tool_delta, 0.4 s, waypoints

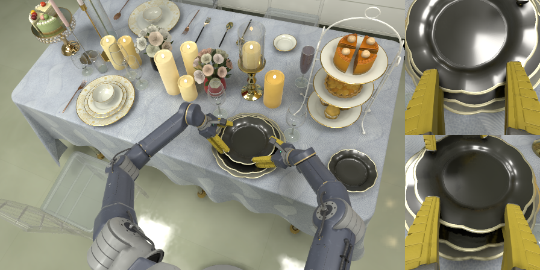R 88 1238 572, -57 65 50, 66 0 75, 100. L -62 1240 645, 59 80 -10, -16 -1 -99, 103. Camera 1278, -12 87 47, 99 14 0

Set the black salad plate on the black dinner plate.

R496497497501499500511 L495503497499500502507
